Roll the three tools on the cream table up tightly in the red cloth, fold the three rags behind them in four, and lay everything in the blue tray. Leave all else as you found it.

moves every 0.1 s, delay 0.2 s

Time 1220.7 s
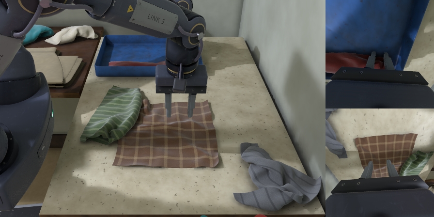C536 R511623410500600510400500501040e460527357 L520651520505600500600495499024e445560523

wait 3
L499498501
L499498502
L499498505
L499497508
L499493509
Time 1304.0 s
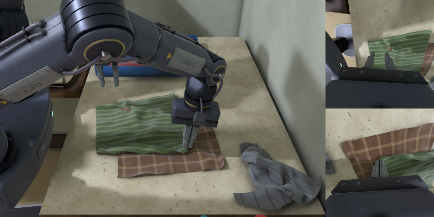C536 R516649410488599501401488498002e476547364 L462631455502600500600498501030e419510478

hold
hold
R500499499500500500524
hold
R499499500
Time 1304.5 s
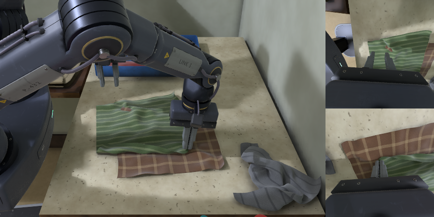C536 R516650409490600501401490498002e476547364 L462631455502600500600498501030e419510478

hold
hold
hold
hold
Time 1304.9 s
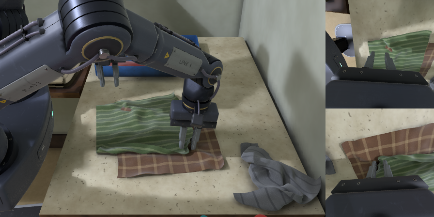C536 R516649409490600501401490498026e476547364 L462631455502600500600498501030e419510478

hold
L498500500
hold
R499497499 L498500501
R499494499 L498500501499500500500
R499488499500500499500 L497500503497499500500
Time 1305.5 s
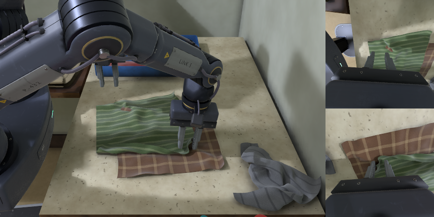C536 R516649409490600501401490498026e475547364 L462631455502600500600498501030e419510478

R499481499500500498500 L496501504496498500500
R496475499500500497500 L495502506495497500500
R491474498500500497500 L495502506494497500500
R484476497501500497500 L495502507494497500500
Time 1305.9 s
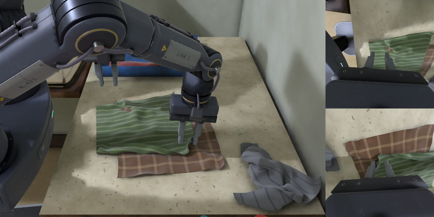C536 R516643409492600501400492498026e473542363 L461632457502600495600498504030e418510481

R474482496502500498500 L495503507494498500500
R465487494504500498500 L495504506495498500500
R458490493504500498500 L495504506495497500500
R455493493505500498500 L495503505495497500500
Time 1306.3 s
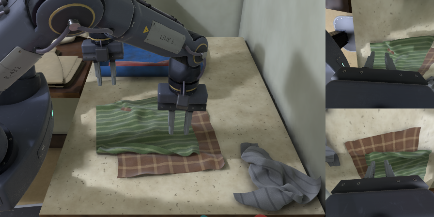C536 R505634407497600504400497498026e465532358 L459633460502599486600499508030e416511486

R454495495504500498500 L495503506495498500500
R456498497504500499500 L496504505496499500500
R456501500503500499500 L496505504496498500500
R457504503503500500500 L495505502495498501500
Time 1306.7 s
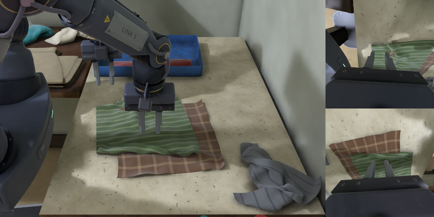C536 R488633406500600509400500498026e454523352 L457635462502598480599500511030e416512490

R458506504503500500500 L494505502495499501500
R460507505 L495505502496499500500
R463507505502500500500 L496505501496499500500
R471505504 L497504501497499500500
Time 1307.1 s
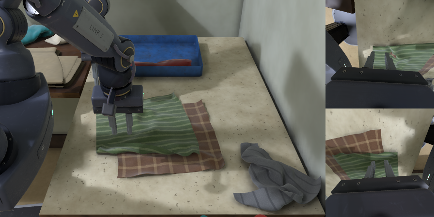C536 R472635407500599513400501498026e448519352 L456637463502597474599501513030e417513493

R481503502501500501500 L498502501498499500500
R489501501 L498501500
hold
hold
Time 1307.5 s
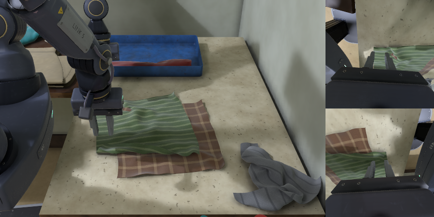C536 R463637409500599515400500498026e446517354 L455638464502596471599502514030e417514495

hold
hold
R499500500
hold
L499499499
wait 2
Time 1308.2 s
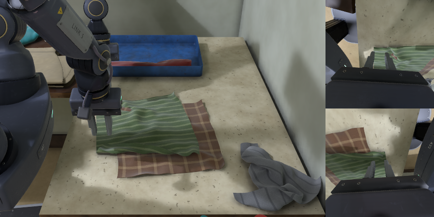C536 R463637409499599515400500498026e447518354 L455638463502596471599502514030e417514495

hold
R499501500500501500516 L500501498500500500495
R499502500499503500500 L500502495
R499504501498505500500 L501504490
R499506501497508500500e505501512 L502505486501500500495
R499508502496510500500e506502516 L502506482502500500495
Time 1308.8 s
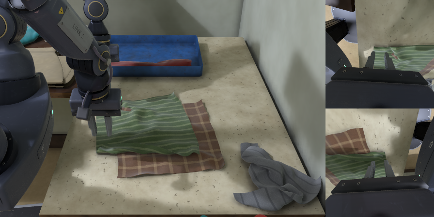C536 R463638409500599513400500502027e447518356 L455639461502596471599502514025e419515495

R499509502495511500500 L503508479502500500495
R498510502495511500500 L503509478501500500495
R498509502495511501500 L503508479501500500495
R498509502495510501500 L503508481501500500496
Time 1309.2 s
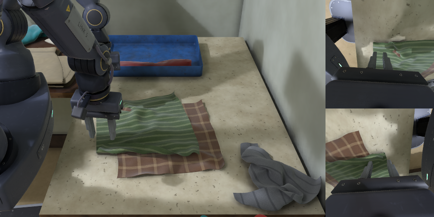C536 R462642410501600507401500517042e449518364 L457643454502596473599502514015e427516489

R499510502496509500500 L502508483501500500497
R498510501497506500500 L501508487501500500497
R499509501498504500500 L500508491
R499509501 L499509494500500500497
